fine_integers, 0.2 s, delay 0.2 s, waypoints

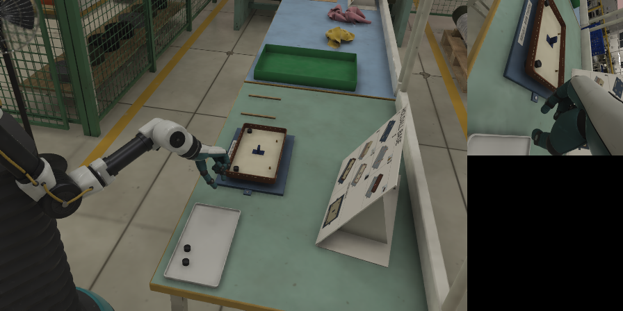R 557 -319 886, 12 -44 -89, 97 24 1, 15, tips 15 26 124, 15 68 126, 6 43 74, -10 40 66, -22 39 59. Base. Camera -72 -1078 1687, 54 60 -58, 75 -66 3
55685,-31943,88617,16913,21524,-3966,1477,1488,2584,12417,1549,6780,12560,590,4342,7445,-977,4031,6609,-2153,3901,5941,0,0,0

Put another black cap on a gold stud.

46152,-36780,88468,16484,21906,-3991,1485,1503,2580,12414,1531,6808,12559,579,4336,7448,-978,4035,6608,-2116,3949,5912,-24,-4,1
